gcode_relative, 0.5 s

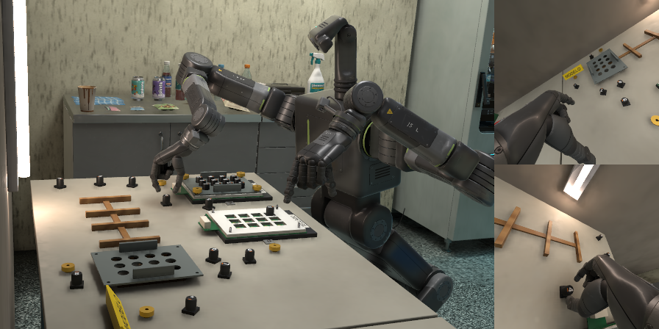R 494 -186 49, 0 0 -100, 76 -65 0, 19, tips 16 23 124, 15 70 125, 7 44 74, -10 40 66, -21 39 60. L 452 369 187, 0 0 -100, -100 0 0, 72, tips 15 12 123, 16 -105 124, 7 -44 75, -10 -40 66, -22 -39 60. Base. Camera 1280 1332 568, -55 -80 -25, -83 55 6

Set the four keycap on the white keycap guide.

T1 G91 G1 X0.0 Y0.3 Z-14.5 A-0.1 B0.1 C0.5 S8.0
T1 M100 (thumb) -0.6 6.1 0.0
T1 M100 (index) 0.0 -5.0 0.0
T2 G91 G1 X0.0 Y0.0 Z0.0 A0.0 B0.0 C0.0 S71.6
